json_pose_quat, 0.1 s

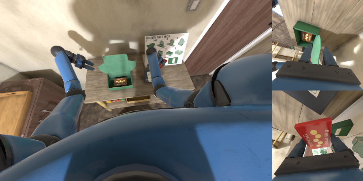R 594 -403 925, 8 -57 -82, 83 49 -26, 84. L 644 204 1019, -2 -56 -83, 100 -1 -2, 40. Base. Head -16 67. Camera 86 -16 1635, 37 -11 -92, -28 -96 0
{"right": {"position": [0.594, -0.403, 0.925], "rotation": [0.172, 0.440, 0.847, -0.246], "gripper": 0.084}, "left": {"position": [0.644, 0.204, 1.019], "rotation": [0.202, 0.677, 0.674, -0.215], "gripper": 0.040}, "base": [0.000, 0.000, 0.000], "head": [-0.279, 1.170]}

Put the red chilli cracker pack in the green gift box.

{"right": {"position": [0.588, -0.341, 0.931], "rotation": [0.159, 0.343, 0.895, -0.235], "gripper": 0.078}}
